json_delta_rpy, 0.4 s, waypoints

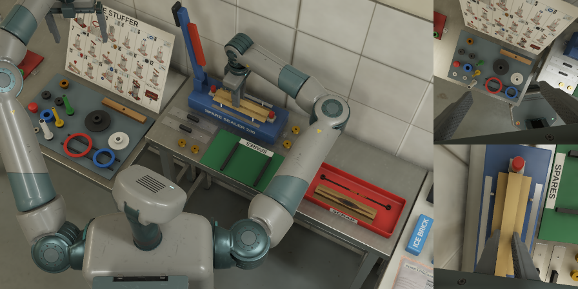R 664 -233 898, 0 0 -100, -87 50 0, 22. L 681 231 1192, 0 0 -100, 0 -100 0, 128. Base. Camera -488 -181 2447, 53 1 -85, 0 -100 -2

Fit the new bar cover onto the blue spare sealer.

{"right": {"position": {"x": 0.2, "y": 0.1, "z": -6.5}, "grip": 0.26}, "left": {"position": {"x": -0.1, "y": -0.1, "z": 0.1}, "rotation": {"roll": 0.0, "pitch": -0.1, "yaw": 0.0}}, "base": {"forward": -0.1, "left": 0.0, "turn_left": 0.0}}
